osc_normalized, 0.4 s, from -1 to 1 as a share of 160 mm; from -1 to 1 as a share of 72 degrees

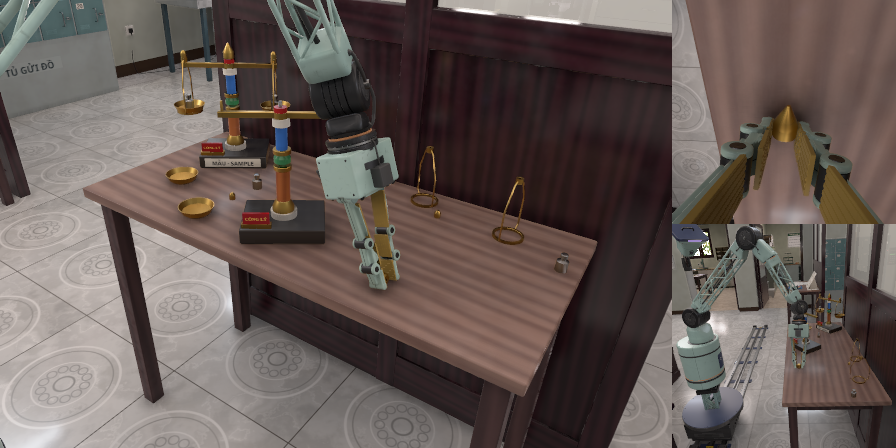R 675 -385 790, -10 -33 -94, 96 -28 0, 27. Base. Camera -106 -638 1365, 79 35 -50, 42 -91 2

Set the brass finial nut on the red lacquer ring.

[0.012, 0.019, 0.125, 0.014, -0.005, -0.001, 0.76, 0.000, 0.000, 0.000]
